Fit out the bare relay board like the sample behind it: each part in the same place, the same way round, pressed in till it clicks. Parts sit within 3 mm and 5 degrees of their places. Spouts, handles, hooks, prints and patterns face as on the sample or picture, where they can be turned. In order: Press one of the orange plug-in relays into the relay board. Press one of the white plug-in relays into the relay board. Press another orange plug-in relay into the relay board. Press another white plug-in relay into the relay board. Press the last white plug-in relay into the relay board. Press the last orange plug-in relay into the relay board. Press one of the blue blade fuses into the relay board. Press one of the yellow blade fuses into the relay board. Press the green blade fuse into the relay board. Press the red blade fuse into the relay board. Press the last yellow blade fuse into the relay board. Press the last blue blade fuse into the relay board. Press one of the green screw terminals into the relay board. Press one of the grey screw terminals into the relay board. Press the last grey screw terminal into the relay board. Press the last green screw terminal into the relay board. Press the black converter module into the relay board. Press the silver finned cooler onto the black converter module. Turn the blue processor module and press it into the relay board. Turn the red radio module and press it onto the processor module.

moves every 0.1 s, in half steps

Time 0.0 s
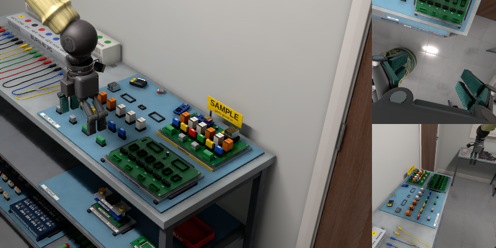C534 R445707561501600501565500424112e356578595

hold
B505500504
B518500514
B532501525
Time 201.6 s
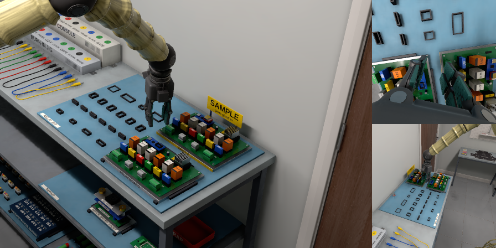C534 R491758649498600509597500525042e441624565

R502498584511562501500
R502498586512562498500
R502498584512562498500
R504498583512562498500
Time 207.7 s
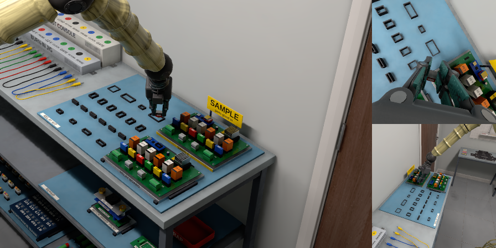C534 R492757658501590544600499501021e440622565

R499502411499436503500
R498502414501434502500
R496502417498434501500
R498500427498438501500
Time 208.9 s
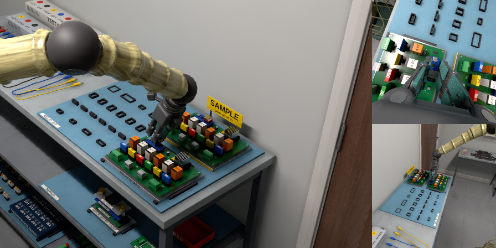C534 R492761629471590532573499568021e447642531

hold
hold
hold
hold
hold
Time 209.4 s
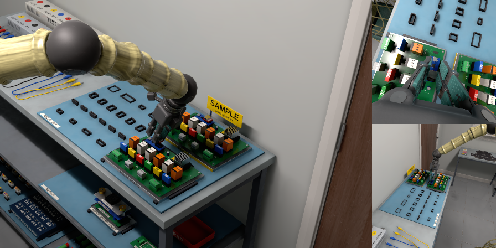C534 R492761629471590532573499568021e447642532

R498512501
R498522501
R499520496
R498512494
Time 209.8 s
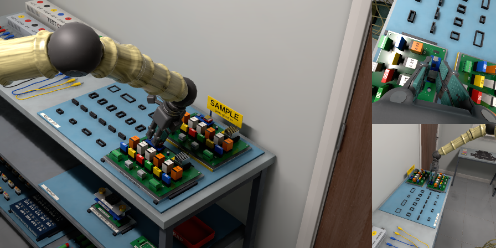C534 R492763629471590532573499568021e447644532

R501510497
R503510501
R502512506
R498512507
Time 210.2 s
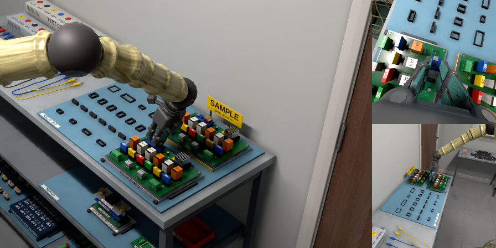C534 R492764629471590532573499568021e448644533

R495512504
R492512501
R494518500501498502500
R496526501
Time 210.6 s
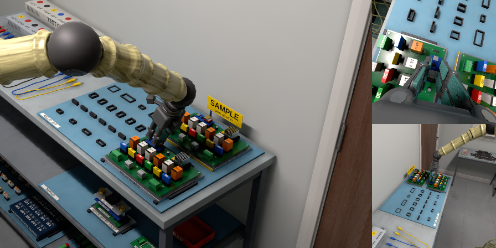C534 R492764629472590532573498568021e448643533

R495536504
R493546505
R493556505
R493564505
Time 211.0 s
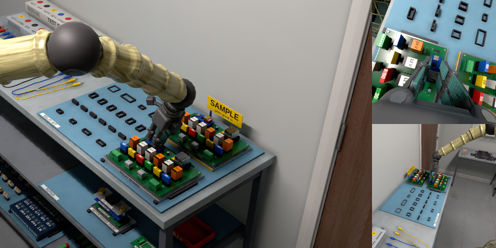C534 R492765629472591532573498569022e448645534

R493552505
hold
hold
R496524501
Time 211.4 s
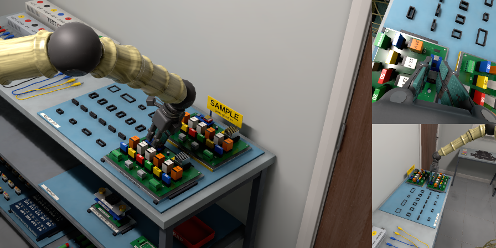C534 R492766629472591532573499569021e448645534

R498502501
R498496501
R498494501
R498494501
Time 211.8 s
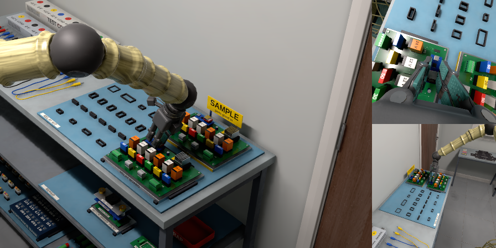C534 R492766629470590532572499569021e448645533

hold
hold
hold
R497494499500500500510
R497494499500500500508
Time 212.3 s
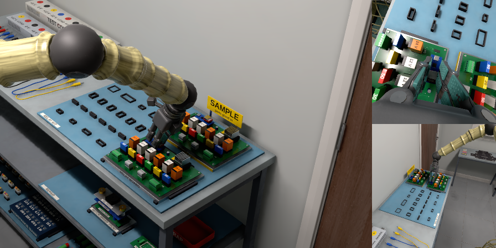C534 R492766629470590532572499569021e448645533

R498494501
hold
R499498503
R498480501
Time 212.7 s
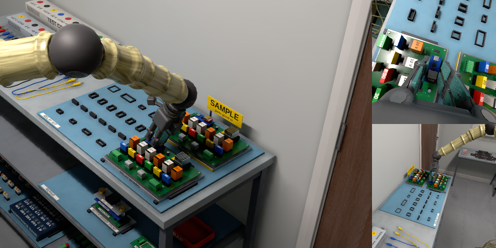C534 R492765629470590532573499569029e448644533

R498454501
R495424498
R488410489497500499500
R472418469494500494500
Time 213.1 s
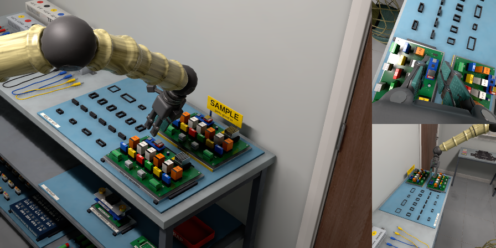C534 R491751628471590532573499569029e444637528

R458436451490500491540
R444456437486500490540e452448440
R437468429485500488540e445438451
R435474421485498486537e436420467
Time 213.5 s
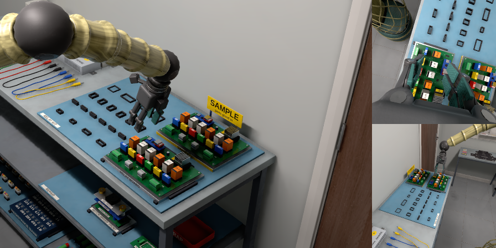C534 R480740615479595525573498568068e433624517

R432470420483498487500e430412476
R431470422483500487500e430418480
R435472427483500489500e429418491
R444478435486498490500e426404530
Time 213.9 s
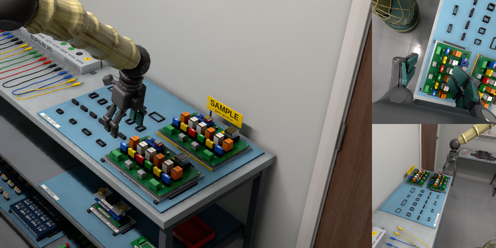C534 R466734598489598515573498569080e418606511

R456482445487498492500e425394570
R461482454489500491500e428398591
R462482458489500493500e432412591
R460482452489500493500e431422589
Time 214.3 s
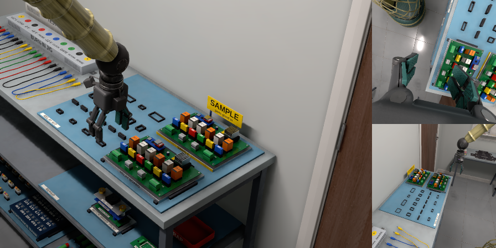C534 R458731588495600507572499569080e402585527

R459482449489500493500e427430589
R464484457491500493500e438446572
R476488474e461468547
R487494487497500499500e482486527
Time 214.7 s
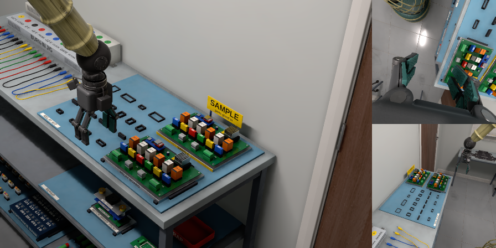C534 R450728579500600502572498569080e389574541

Re496496512
R502502499498500501500
hold
hold
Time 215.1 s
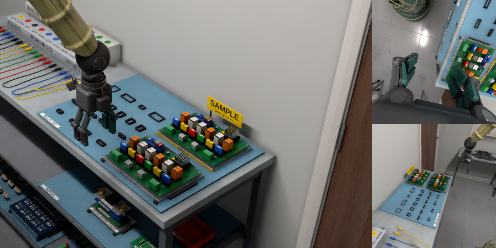C534 R450728578500600501573499569080e389573543

R498498501
hold
hold
hold
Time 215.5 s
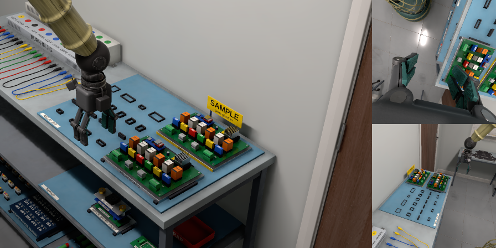C534 R450728578500600501573499569080e389573543

hold
hold
hold
hold
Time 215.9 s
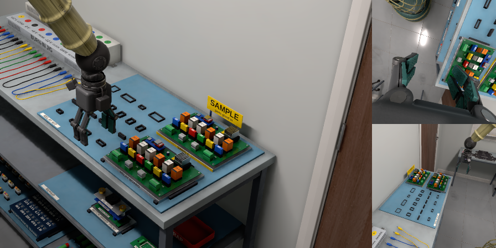C534 R450728578500600501573499569080e389573543

hold
hold
hold
hold
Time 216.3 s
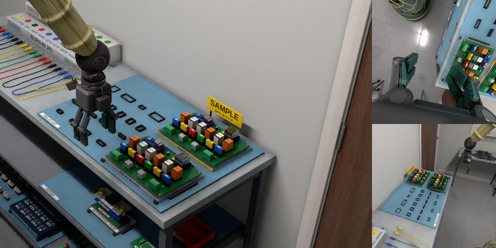C534 R450728578500600501573499569080e389573543

done
